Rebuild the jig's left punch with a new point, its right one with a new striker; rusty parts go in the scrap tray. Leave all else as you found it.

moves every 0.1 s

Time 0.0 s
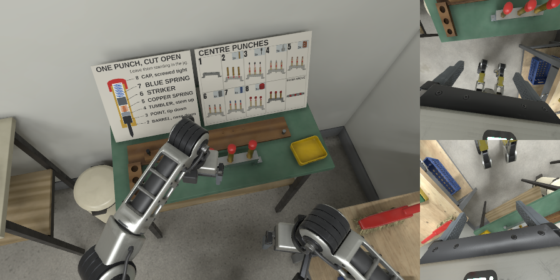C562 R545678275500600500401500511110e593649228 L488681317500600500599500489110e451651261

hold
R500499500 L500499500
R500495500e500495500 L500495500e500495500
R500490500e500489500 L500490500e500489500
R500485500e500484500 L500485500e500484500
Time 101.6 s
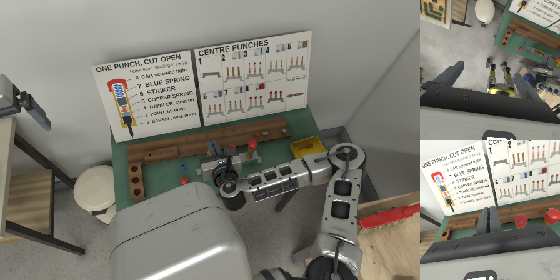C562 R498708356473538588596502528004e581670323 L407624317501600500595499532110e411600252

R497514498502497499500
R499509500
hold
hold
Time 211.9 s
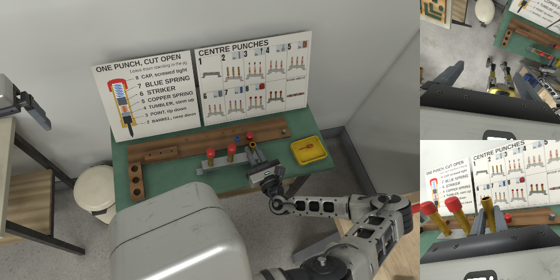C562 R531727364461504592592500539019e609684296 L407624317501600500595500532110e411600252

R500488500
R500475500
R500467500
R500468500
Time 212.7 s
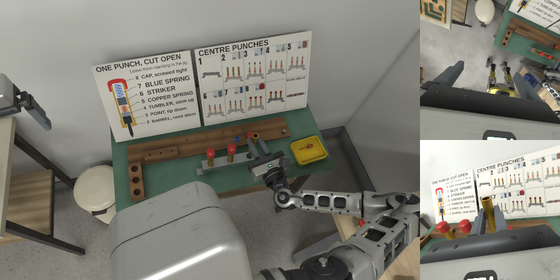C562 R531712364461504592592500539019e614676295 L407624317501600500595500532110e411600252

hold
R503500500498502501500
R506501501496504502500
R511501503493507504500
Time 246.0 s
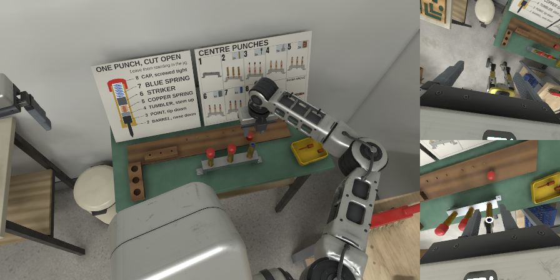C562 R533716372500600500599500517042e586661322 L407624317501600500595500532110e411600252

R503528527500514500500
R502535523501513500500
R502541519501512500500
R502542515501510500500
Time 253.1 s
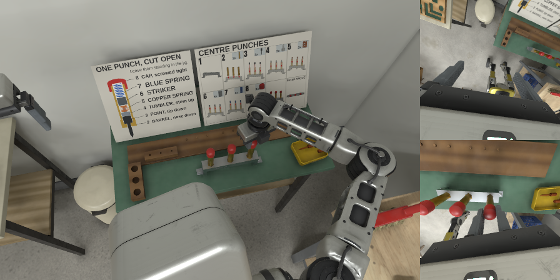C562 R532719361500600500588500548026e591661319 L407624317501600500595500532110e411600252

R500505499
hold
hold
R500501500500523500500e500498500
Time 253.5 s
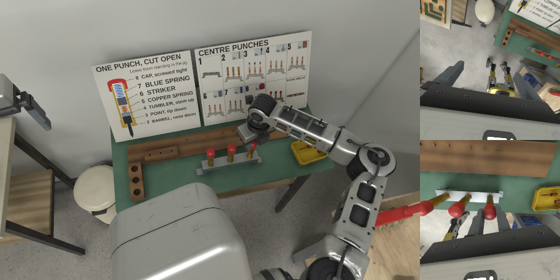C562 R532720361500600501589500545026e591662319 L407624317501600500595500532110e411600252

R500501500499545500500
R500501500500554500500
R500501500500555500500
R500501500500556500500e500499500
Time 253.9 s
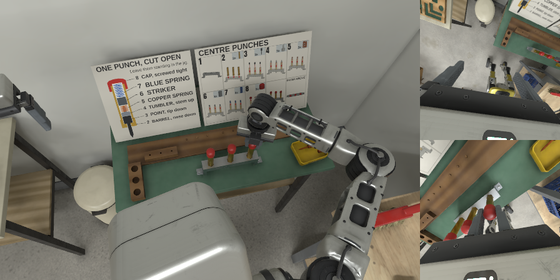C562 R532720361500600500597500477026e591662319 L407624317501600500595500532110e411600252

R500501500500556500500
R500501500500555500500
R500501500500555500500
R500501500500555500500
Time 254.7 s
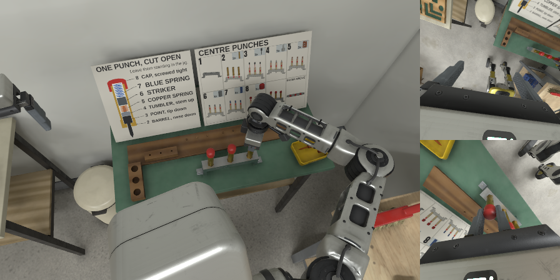C562 R532720361500600500461500408026e591663319 L407624317501600500595499532110e411600252

R500501500500555500500
R500501500500555500500
R500501500500555500500
R500501500501555500500e500500500
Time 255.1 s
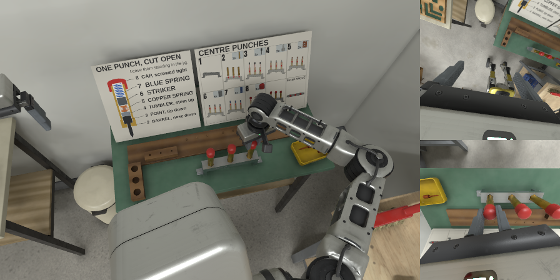C562 R532720361500600500406500466026e591664319 L407624317501600500595500532110e411600252

R500501500501555500500
R500501500500555500500
R500500500500555500500e500500500
R500500500500555500500
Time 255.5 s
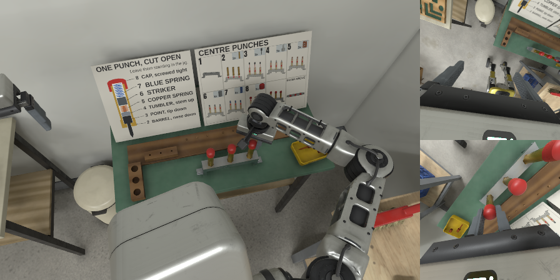C562 R532720361500600500411500545026e591664319 L407624317501600500595500532110e411600252

R500500500500555500500
R500500500500555500500
R500500500500555500500e500501500
R500500500500555500500
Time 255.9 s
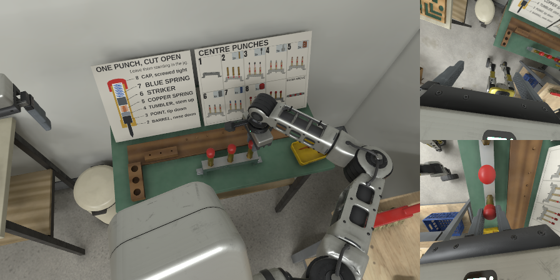C562 R532720361500600500472500596026e591665319 L407624317501600500595499532110e411600252

R500500500500552500511
R500500500500533500500
R500500500500512500500
hold
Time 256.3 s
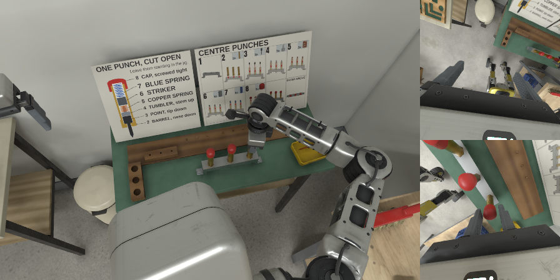C562 R532720361500600500511500599037e591666319 L407624317501600500595500532110e411600252

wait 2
R500502500
R500503500500496500500
R500502500500477500500e499498501
R500501500500456500500
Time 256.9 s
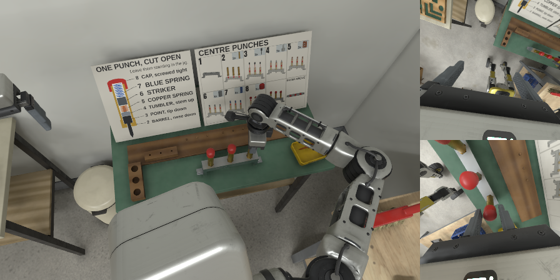C562 R532721361500600500497500600037e591665319 L407624317501600500595500532110e411600252

R500500500500446500500
R500500500500444500500e501496500
R500500500500444500500
R500500500500444500500
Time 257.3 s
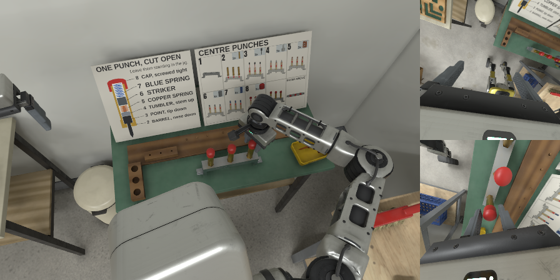C562 R532721361500600500425500566037e591664319 L407624317501600500595499532110e411600252

R500500500500444500500
R500500500500444500500
R500500500500444500500e499497501
R500500500500444500500
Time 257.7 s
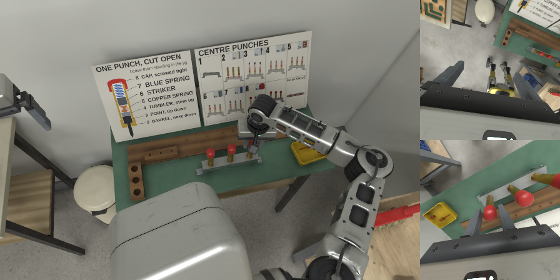C562 R532721361500600500401500489037e591664319 L407624317501600500595500532110e411600252

R500499500500444500500
R500500500500444500500
R500500500500444500500e501496500
R500501500500444499500
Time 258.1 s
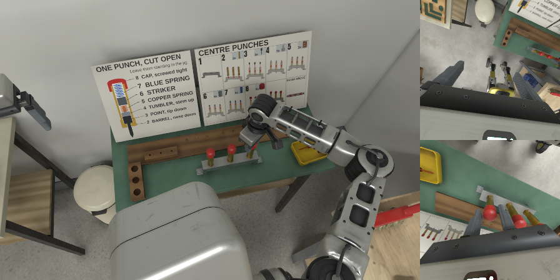C562 R532721361500600500441500419037e591663319 L407624317501600500595499532110e411600252

R500500500500444499500
R500500500500444500500
R500500500500444500500
R500500500500444500500e502496499
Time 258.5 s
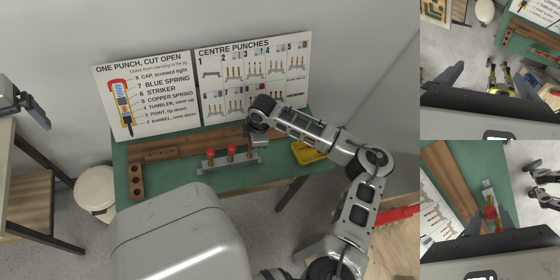C562 R532721361500600500520500402037e591663319 L407624317501600500595500532110e411600252

R500500500500444500500
R500500500500444500500
R500500500500444500500
R500500500500444500500
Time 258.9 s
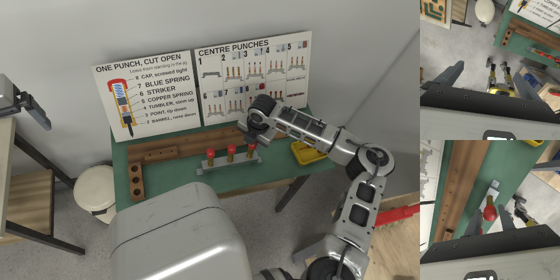C562 R532721361500600500586500449037e591662319 L407624317501600500595500532110e411600252

R500500500500444500500e499497501
R500500500500444500500
R500499500500444500500
R500500500500448500500
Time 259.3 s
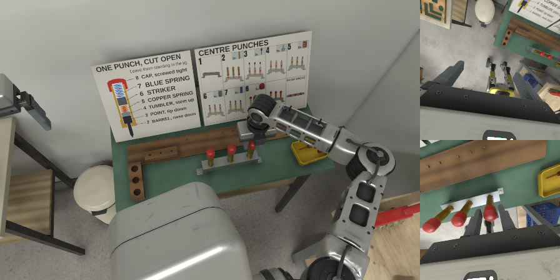C562 R532721361500600500595500530037e591662319 L407624317501600500595500532110e411600252

R500500500500467500500
hold
hold
R500500500500500500463
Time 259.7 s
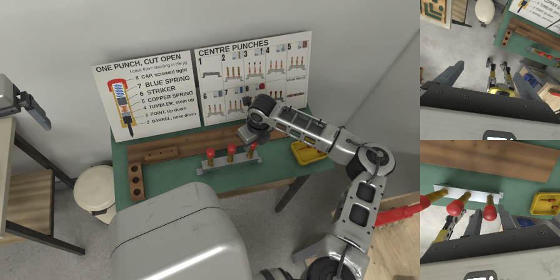C562 R532721361500600500583500556037e591662319 L407624317501600500595500532110e411600252

hold
hold
hold
R500500500500504500500
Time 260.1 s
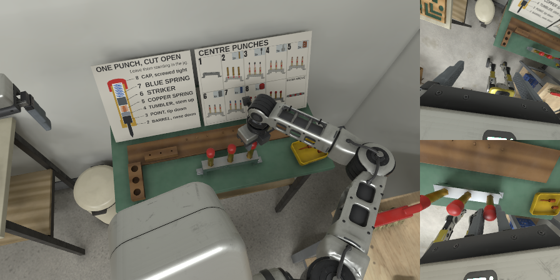C562 R532721361500600500583500556026e591662319 L407624317501600500595500532110e411600252

R500500500500524500500e499497501
R500500500500544500500
R500500500500554500500
R500500500500556500500
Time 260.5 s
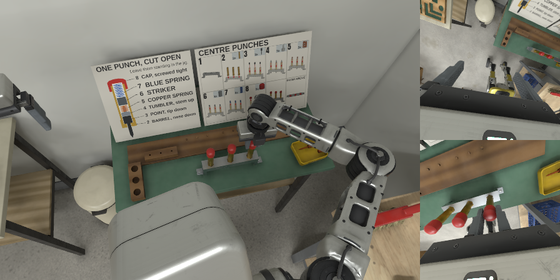C562 R532721361500600500600500505026e591662319 L407624317501600500595500532110e411600252

R500500500500556500500
R500500500500556500500e500500500
R500500500500556500500
R500500500500556500500
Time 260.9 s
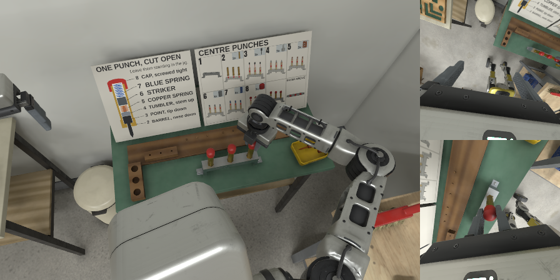C562 R532721361500600500571500430026e591662319 L407624317501600500595500532110e411600252

R500500500500556500500e499499501
R500500500500556500500
R500500500500557500500
R500500500500557500500
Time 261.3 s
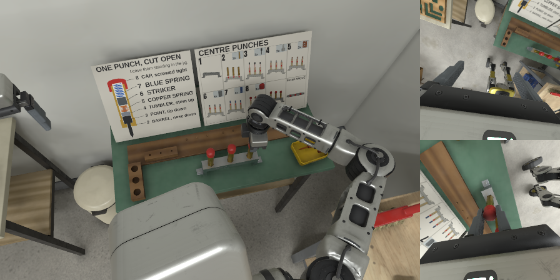C562 R532721361500600500495500400026e591663319 L407624317501600500595499532110e411600252

R500500500500556500500
R500500500500556500500e500499500
R500500500500556500500
R500499500500556500500
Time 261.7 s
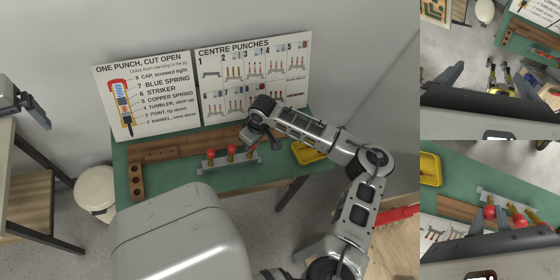C562 R532721361500600500423500436026e591663319 L407624317501600500595500532110e411600252

R500499500500556500500
R500499500500556500500
R500499500500556500500e500499500
R500499500500557500500
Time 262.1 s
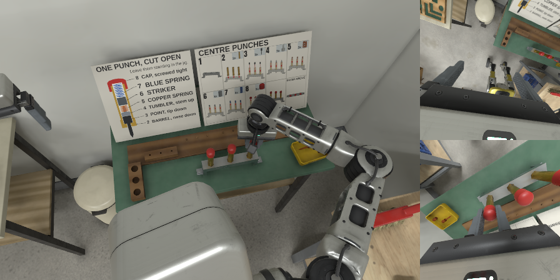C562 R532721361500600500400500504026e591664319 L407624317501600500595500532110e411600252

R500499500500557500500
R500499500500556500500
R500499500500556500500e500500500
R500499500501556500500
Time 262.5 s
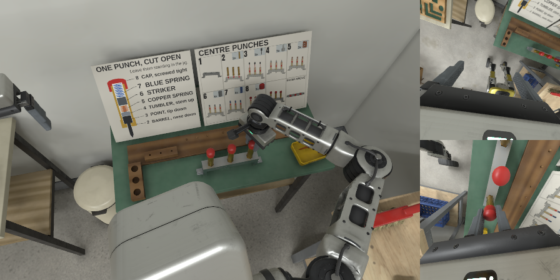C562 R532721361500600500444500583026e591665319 L407624317501600500595500532110e411600252

R500499500501556500500
R500499500500552500511
R500499500500533500500
hold
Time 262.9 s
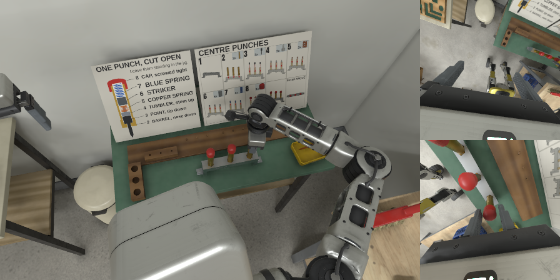C562 R532721361500600500510500599037e591666319 L407624317501600500595500532110e411600252

R500500500500502500500
hold
hold
hold
R500501500
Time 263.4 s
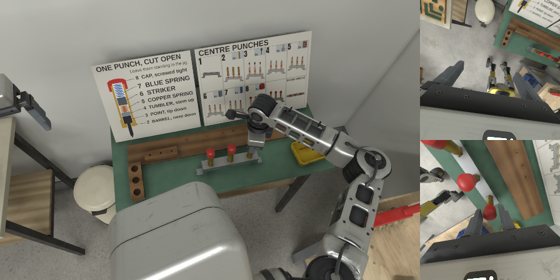C562 R532721361500600500512500599037e591666319 L407624317501600500595500532110e411600252

R500502500500496500500
R500501500500477500500e501496500
R500500500500456500500
R500500500500446500500
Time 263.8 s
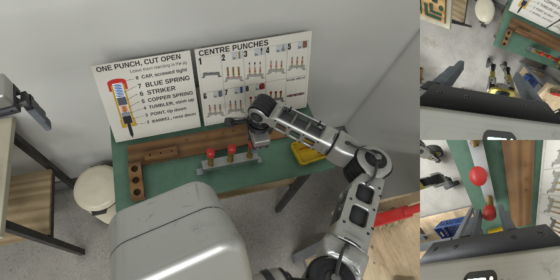C562 R532721361500600500479500598037e591665319 L407624317501600500595499532110e411600252

R500501499500444500500
R500500500500444500500e501496500
R500500500500444500500
R500499500500444500500
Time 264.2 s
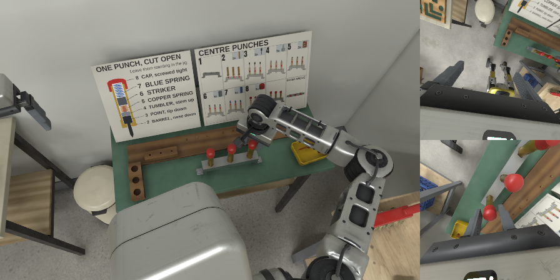C562 R532721361500600500409500541037e591664319 L407624317501600500595499532110e411600252

R500500500500444500500
R500500500500444500500
R500500500500444500500e499497501
R500500500500444500500
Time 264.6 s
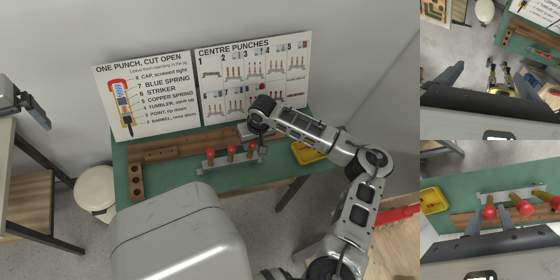C562 R532721361500600500408500460037e591664319 L407624317501600500595500532110e411600252

R500500500500444500500
R500500500500444499500
R500500500500444499500e499497501
R500500500500444500500
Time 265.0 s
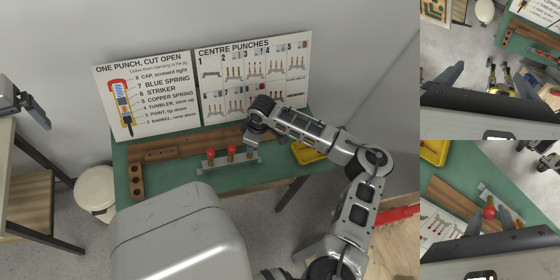C562 R532721361500600500468500405037e591663319 L407624317501600500595499532110e411600252

R500500500500444500500
R500500500500443500500
R500500500500443500500e501495500
R500500500500444500500
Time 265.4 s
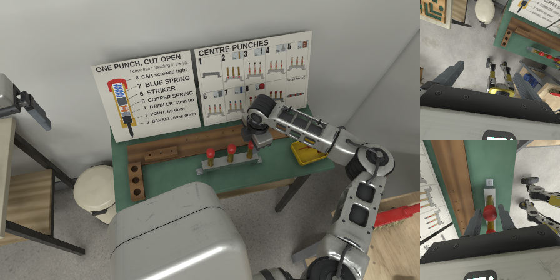C562 R532721361500600500540500408037e591662319 L407624317501600500595500532110e411600252

R500500500500444500500
R500500500500444500500
R500500500500444500500
R500500500500444500500
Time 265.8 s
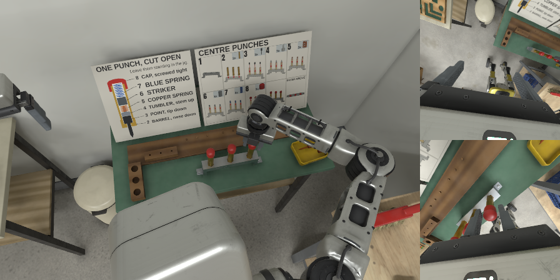C562 R532721361500600500598500478037e591662319 L407624317501600500595500532110e411600252

R500500500500444500500e499497501
R500500500500444500500
R500499500500448500500
R500500500500467500500
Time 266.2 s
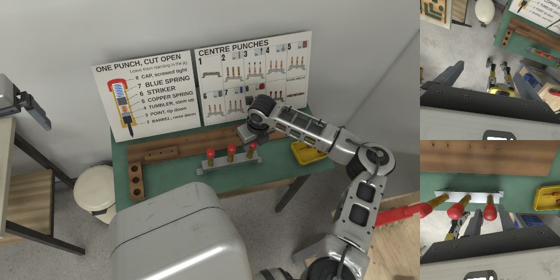C562 R532721361500600500585500552037e591662319 L407624317501600500595500532110e411600252

R500500500500488500500
hold
R500500500500500500463
hold
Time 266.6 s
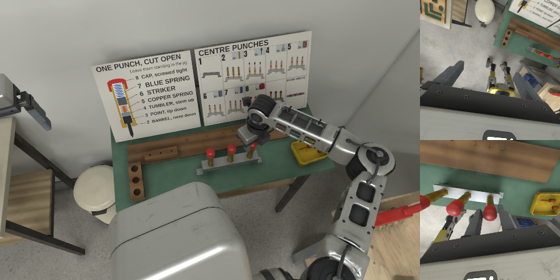C562 R532721361500600500583500556026e591662319 L407624317501600500595500532110e411600252

hold
hold
R500500500500504500500
R500500500500524500500
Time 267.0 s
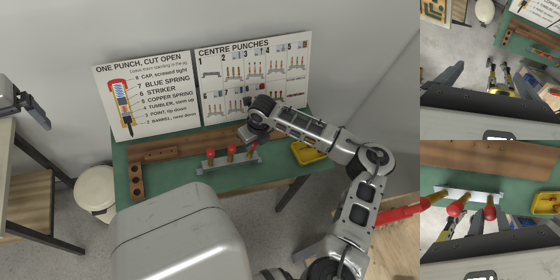C562 R532721361500600500586500551026e591662319 L407624317501600500595500532110e411600252

R500500500500544500500e499498501
R500500500500554500500
R500500500500556500500
R500500500500556500500
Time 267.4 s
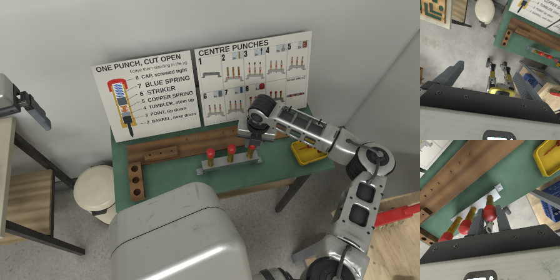C562 R532721361500600500597500474026e591662319 L407624317501600500595499532110e411600252

R500500500500556500500
R500500500500556500500e500499500
R500500500500556500500
R500500500500556500500
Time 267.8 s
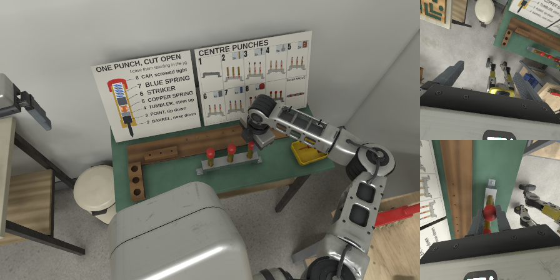C562 R532721361500600500546500411026e591662319 L407624317501600500595500532110e411600252

R500500500500556500500
R500500500500557500500
R500500500500557500500e500500500
R500500500500556500500
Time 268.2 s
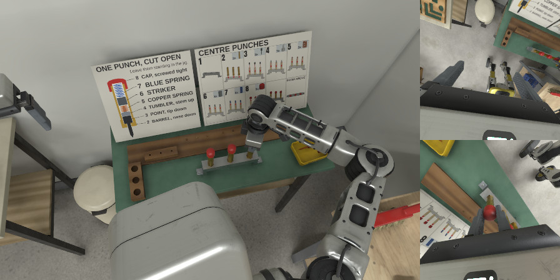C562 R532721361500600500465500406026e591663319 L407624317501600500595499532110e411600252

R500499500500556500500
R500499500500556500500e500499500
R500499500500556500500
R500499500500556500500
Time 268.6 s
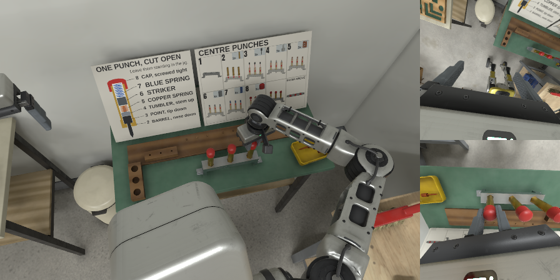C562 R532722361500600500407500463026e591663319 L407624317501600500595500532110e411600252

R500499500500556500500
R500499500500556500500e500501500
R500499500500556500500
R500499500501557500500
